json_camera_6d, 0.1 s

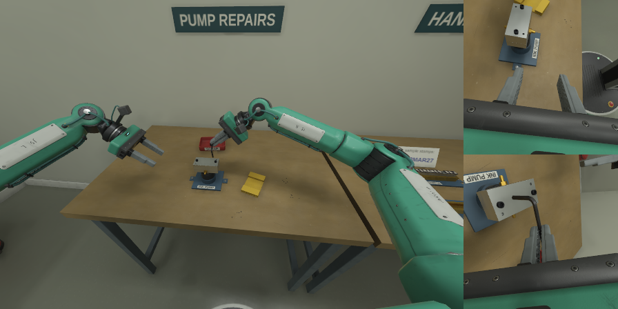R -66 -48 595, -77 48 42, -63 -65 -42, 4. L -260 9 531, 76 55 35, -10 62 -77, 50. Camera 1320, 0 -79 -62
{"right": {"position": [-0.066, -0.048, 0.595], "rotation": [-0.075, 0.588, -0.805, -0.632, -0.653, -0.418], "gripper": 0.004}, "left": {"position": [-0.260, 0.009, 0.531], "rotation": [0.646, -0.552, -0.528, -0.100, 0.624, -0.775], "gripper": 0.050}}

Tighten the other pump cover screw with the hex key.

{"right": {"position": [-0.064, -0.047, 0.601], "rotation": [0.118, 0.615, -0.780, -0.542, -0.618, -0.569], "gripper": 0.000}, "left": {"position": [-0.260, 0.010, 0.530], "rotation": [0.645, -0.552, -0.528, -0.101, 0.624, -0.775], "gripper": 0.050}}
